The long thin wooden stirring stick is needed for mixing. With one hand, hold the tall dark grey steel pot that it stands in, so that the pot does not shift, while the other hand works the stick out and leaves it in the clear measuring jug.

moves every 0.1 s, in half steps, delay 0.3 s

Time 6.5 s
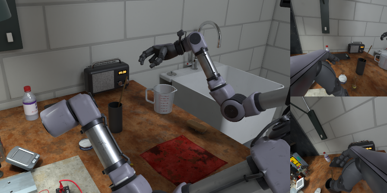C526 R509593527433551446437499577051t515513624i523580625m505580625r489540566l473538560e597623485 L458616445538575554566518428096t515512623i526395624m505394625r484394622l460398603e514628365

R488544510476506525500 L515524602497500488500
R483542504477506524500 L516524596495498492500
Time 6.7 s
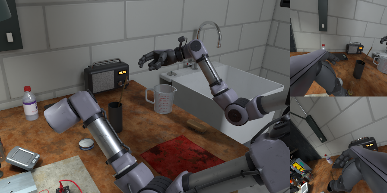C526 R508597529428539443438500579051t515513624i523580625m505580625r489540566l473538560e602628485 L459619457543572555566516427096t515512623i526395624m505394625r484394622l460398603e516628376

R480540498477506524500 L519522593493496493500
R480534494480506520500 L520520584492496495500
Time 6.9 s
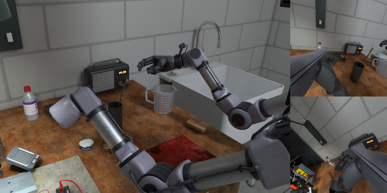C526 R507602531423527441440502580051t515513624i523580625m505580625r489540566l473538560e606631485 L460622468547569554567512426096t515512623i526395624m505394625r484394622l460398603e518625386

R479528490483504518500 L520516573493496497500
R480524487486504516500 L516512559494496499500
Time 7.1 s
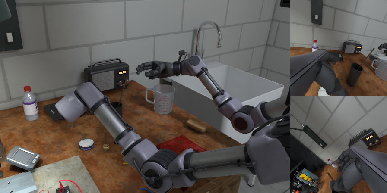C526 R505606531420514441441503581051t515513624i523580625m505580625r489540566l473538560e608634483 L462624479550568553567508426096t515512623i526395624m505394625r484394622l460398603e520621396

R483520487489502512500 L513510546494496502500
R486514490491502508500 L509508532494496502500
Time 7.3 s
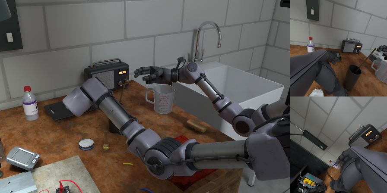C526 R503609531418503442442505582051t515513624i523580625m505580625r489540566l473538560e609637481 L465627489552568551568504426096t515512623i526395624m505394625r484394622l460398603e522617403

R490508495495502503500 L506504525
R495504496497500502500 L503502512
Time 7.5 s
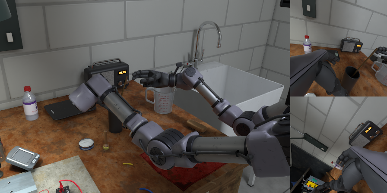C526 R501612529418495443443506582051t515513624i523580625m505580625r489540566l473538560e609638478 L467628496552569550568502427096t515512623i526395624m505394625r484394622l460398603e524614408

hold
hold
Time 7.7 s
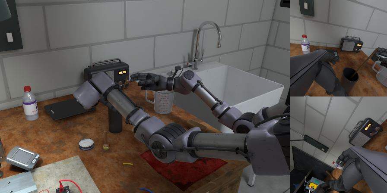C526 R499613528418490444444507582051t515513624i523580625m505580625r489540566l473538560e608638477 L468629500551570549569500428096t515512623i526395624m505394625r484394622l460398603e525612411

hold
R496500498 L508516509t500499500i500501500m500501500r500501500l500501501
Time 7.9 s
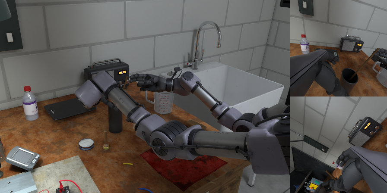C526 R498613528418488444443507582051t515513624i523580625m505580625r489540566l473538560e608638477 L469629501551571549569500428096t515512623i526395624m505394625r484394622l460398603e525611412

R490498495 L519530519t500496501i500504501m500505500r500505500l501503502
R488498493 L525538524499498498500t500492501i499507501m500508500r501508500l501505503
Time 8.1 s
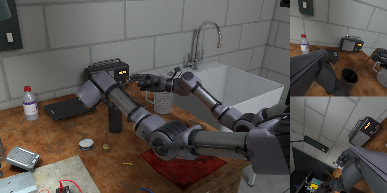C526 R498613528418488444443507582051t515513624i523580625m505580625r489540566l473538560e608638477 L469629501551571549570500428096t515512623i526395624m505394625r484394622l460398603e525611412

R490498495 L524536523t500490501i499509501m500510500r501510500l502507503
R490498495 L520532520t500490500i499510500m500510500r501510500l502508504
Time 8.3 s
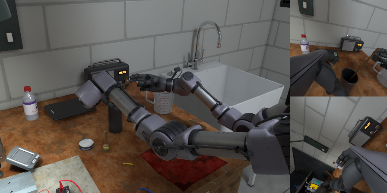C526 R498613527418488444443507582051t515513624i523580625m505580625r489540566l473538560e608638476 L469630502551571549570500428096t515512623i526395625m505394625r484394622l460398603e526611412

R490498492t500502500i500498500m500498500 L518528517t500495500i499510500m500510500r500505500l501507503
R490500492t500506500i500495500m500495500 L514522515t500495500i500503500m500505500r500505500l501506502
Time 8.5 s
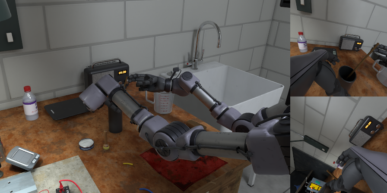C526 R497613527418488444443507582051t515513624i523580625m505580625r489540566l473538560e607638476 L472635505551571549570500429093t515508624i525399625m505399625r484399622l461401605e528612414

R488500493t500509500i499492500m500492500 L512516511t500496500i500503500m500503500r500505500
R488498493t500511500i499490500m500490500 L506508506t500494500i500501500m500501500
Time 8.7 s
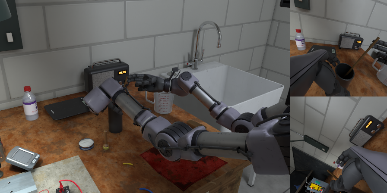C526 R496613526418488444443507582051t515513624i523580625m505580625r489540566l473538560e606637475 L474638507551571549570499429079t515500624i525406626m505406625r485406622l462407607e530613414

R488498493t500501500i500499500m500499500 L501504502t500499500i500499500m500501500r500501500
R490500495t500504499i500498499m500498499r500500499l500500499 Lt500499500i500499500
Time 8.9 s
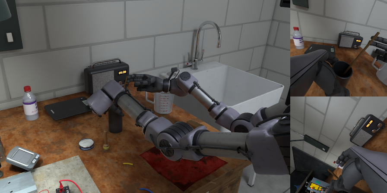C526 R495613525418488444443507582047t515515624i523578625m505578625r489540566l473538560e605637475 L476641509551570549570499429072t515498624i524411626m505411625r485408622l463411609e531614415

R491500494t500499500i500498500m500498500r500501500 Lt500499500i500501500m500502500r500502500l500501500
R490498492t500503500i500496500m500496500r500500501 Li500499500m500501500r500502500
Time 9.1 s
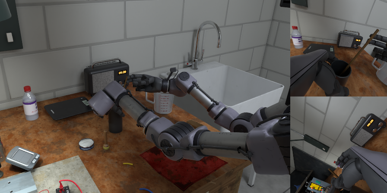C526 R493613524418488444443507582034t515522624i523572625m505572625r489540566l473538560e604637474 L477642509551570550570500429068t515495624i524412626m505411625r486412622l463413609e532614416

R488498493t500503500i500497500m500496500r500500501 Lt500494500i500502500m500502500r500503500l500502500
R490498495500502500500t500504500i500497500m500497500 Lt500498500m500503500
